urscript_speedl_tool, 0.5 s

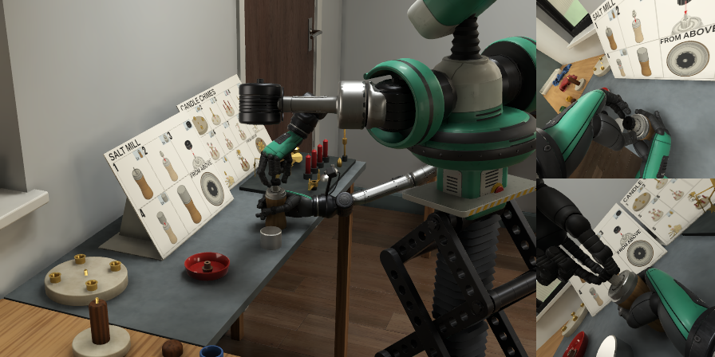R -17 834 1894, -81 10 -58, -59 -5 81, 0, tips 15 35 121, 22 58 123, 5 39 115, -13 51 119, -27 93 108. L 17 756 1913, 0 100 0, 91 0 42, 33, tips 15 -23 125, 23 -71 126, 6 -70 125, -10 -40 66, -21 -39 59. Base. Camera 899, 0 37 93, 100 0 0

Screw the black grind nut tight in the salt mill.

speedl(in_tool([0.000, 0.000, 0.000, 0.00, 0.00, 0.00]), a=5) # right
rq_move(255) # right
set_thumb([0.000, 0.000, 0.000]) # right
set_index([0.000, 0.000, 0.000]) # right
set_middle([0.000, 0.000, 0.000]) # right
set_ring([0.000, 0.000, 0.000]) # right
set_little([0.000, 0.000, 0.000]) # right
speedl(in_tool([0.002, -0.001, 0.002, 0.00, 0.00, 0.06]), a=5) # left
rq_move(202) # left
set_thumb([0.000, -0.015, 0.000]) # left
set_index([0.000, 0.015, 0.000]) # left
set_middle([0.001, 0.013, 0.000]) # left
set_ring([0.000, 0.000, 0.000]) # left
set_little([0.000, 0.000, 0.000]) # left
set_base([0.000, 0.000, 0.000])
